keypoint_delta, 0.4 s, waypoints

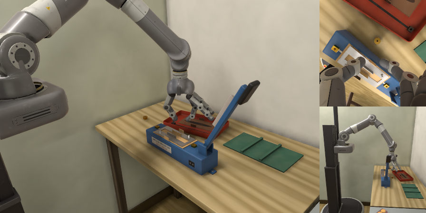R 60 460 993, -1 100 0, 98 1 -20, 34, tips 0 -30 175, 30 124 157, 0 27 178, -30 125 157. Base. Camera 593, -3 38 93, 100 8 0

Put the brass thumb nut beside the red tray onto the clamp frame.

R512509518512501515493500487t500500500i500500501m500500500r500500500
